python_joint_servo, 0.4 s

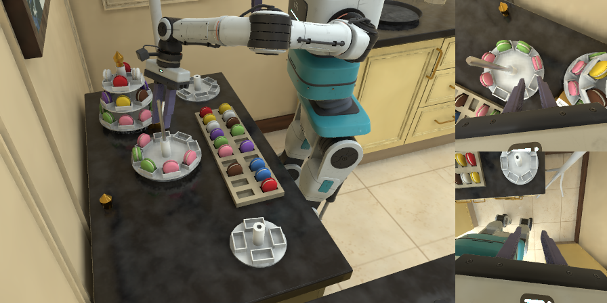R joints 134 52 -88 134 -45 97 -95, 240 -180 249, 0 0 -100, 0 -100 0, 50. L joints 111 30 -117 85 -89 78 98, 579 235 95, 22 23 -95, 71 -70 0, 31. Torso joints 392. Base. Camera 472 1120 707, -7 -76 -64, -99 10 -1
right.servo_j([2.332, 0.912, -1.540, 2.334, -0.792, 1.685, -1.663])
right.gripper.move(0.050)
left.servo_j([1.934, 0.531, -2.043, 1.487, -1.556, 1.361, 1.707])
left.gripper.move(0.031)
torso.move(0.392)
base.move(0.000, 0.000, 0.000)

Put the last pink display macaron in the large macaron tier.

right.servo_j([2.332, 0.911, -1.540, 2.334, -0.792, 1.685, -1.662])
left.servo_j([2.024, 0.805, -2.068, 1.955, -1.664, 1.331, 1.639])
